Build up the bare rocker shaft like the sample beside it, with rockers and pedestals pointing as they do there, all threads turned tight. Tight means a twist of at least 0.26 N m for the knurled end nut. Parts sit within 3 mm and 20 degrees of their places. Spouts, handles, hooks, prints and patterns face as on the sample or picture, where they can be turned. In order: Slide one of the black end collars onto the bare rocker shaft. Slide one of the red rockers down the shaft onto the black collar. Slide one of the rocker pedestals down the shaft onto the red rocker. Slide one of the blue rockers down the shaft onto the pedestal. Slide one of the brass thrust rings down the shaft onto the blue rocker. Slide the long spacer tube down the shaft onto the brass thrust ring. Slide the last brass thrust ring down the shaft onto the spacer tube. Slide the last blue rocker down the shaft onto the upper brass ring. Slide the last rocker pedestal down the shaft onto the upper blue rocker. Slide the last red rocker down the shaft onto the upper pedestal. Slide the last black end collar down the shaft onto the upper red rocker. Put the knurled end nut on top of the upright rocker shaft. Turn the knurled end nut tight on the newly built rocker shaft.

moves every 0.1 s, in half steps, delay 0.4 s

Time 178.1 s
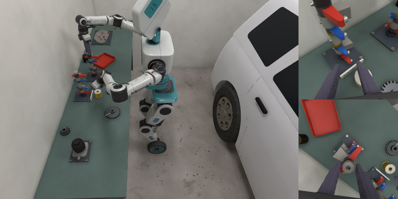C548 R383720570500600500556500417038e439673616 L395756506443577530546500589043e464680421

hold
hold
R500500500500524500500
R500500500500568500500
R500500500500596500500
R500500500500602500500
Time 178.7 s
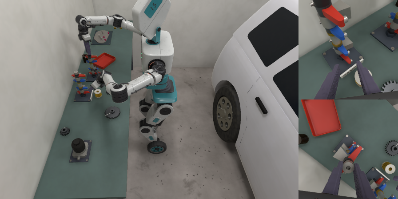C548 R383720570500600500556500417028e439673616 L395756506443577530546500589043e464680421

R500500500500604500500
R502500499500604500500
R502500499500604500500
R502500499500604500500e503490500
R502500499500604500500
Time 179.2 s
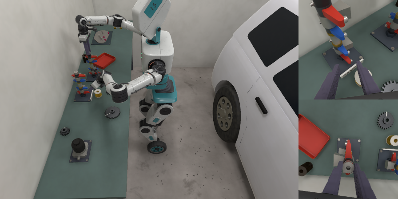C548 R383720570500600500476500403028e439672616 L395756506443577530546500589043e464680421

R500500497498604501500
R500500497498604501500
R500500497500604500500
R500500497500604500500
R500500497498604501500
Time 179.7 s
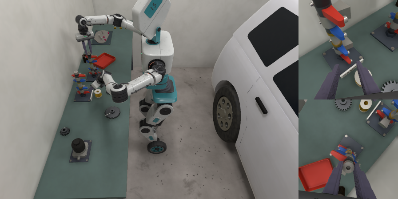C548 R383720570500600500405500468028e440671616 L395756506443577530546500589043e464680421

R500500497498604501500
R497500497500604500500
R497500497500604500500
R497500497500604503500
R497500497501606502500
